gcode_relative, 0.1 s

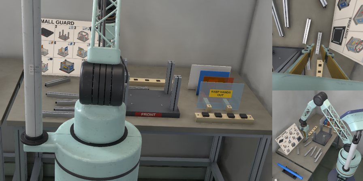R 735 -45 100, -2 -7 -100, 100 -8 -1, 31. Base. Camera -1125 38 888, 89 -12 -44, -8 -99 9

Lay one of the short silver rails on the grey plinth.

G91 G1 X1.0 Y-0.9 Z-6.0 A0.6 B0.0 C-0.1 S30.6
